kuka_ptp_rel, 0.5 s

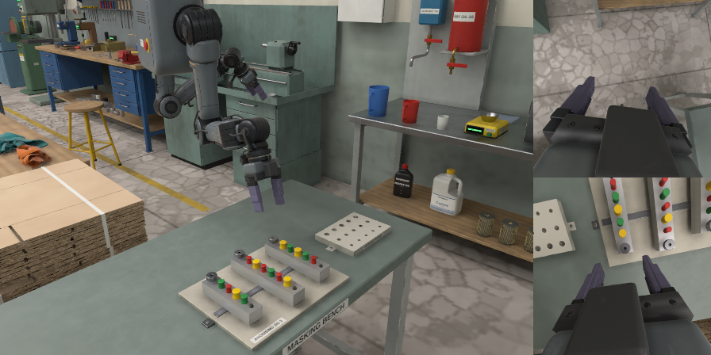R joints 4 -13 95 122 -34 -88 10, 79 -615 973, 3 -35 -94, -95 -31 8, 70. L joints -9 -5 4 135 -45 -92 38, 430 202 1084, 56 1 -83, 0 -100 0, 94. Torso joints 577. Base. Camera -405 -1616 1526, 40 83 -39, 90 -44 -2

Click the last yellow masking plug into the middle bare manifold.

R: PTP_REL {A1 1.04, A2 -1.21, A3 1.37, A4 0.99, A5 -0.34, A6 1.05, A7 -1.43}
L: PTP_REL {A1 0.01, A2 -0.09, A3 0.13, A4 0.01, A5 0.02, A6 0.00, A7 -0.19}
